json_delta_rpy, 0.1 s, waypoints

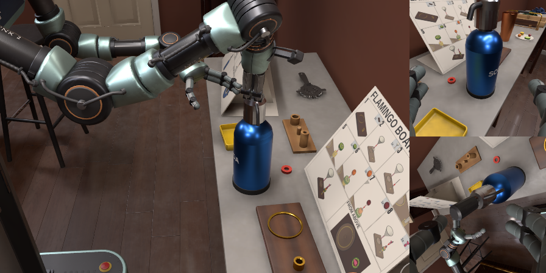R 662 -156 381, 16 58 -80, -34 -73 -59, 71, tips 0 -46 146, 12 42 147, -12 42 147. L 583 88 191, 54 -79 -28, -83 -56 -1, 125, tips 0 72 146, 12 -71 147, -12 -71 147. Base. Camera 526 -953 815, 2 81 -59, 100 -4 -3

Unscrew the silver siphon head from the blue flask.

{"right": {"position": {"x": 17.9, "y": 40.2, "z": 22.6}, "rotation": {"roll": -11.2, "pitch": 10.6, "yaw": -16.6}, "grip": 0.57, "thumb": {"thumb_x": 0.0, "thumb_y": -0.1, "thumb_z": 0.2}, "index": {"index_x": 0.0, "index_y": 1.7, "index_z": 0.2}, "middle": {"middle_x": 0.0, "middle_y": 1.7, "middle_z": 0.2}}, "left": {"position": {"x": 14.9, "y": -22.5, "z": 5.9}, "rotation": {"roll": -0.1, "pitch": 0.0, "yaw": -0.5}, "thumb": {"thumb_x": 0.0, "thumb_y": -0.1, "thumb_z": 0.5}}, "base": {"forward": 0.1, "left": 0.1, "turn_left": 0.0}}
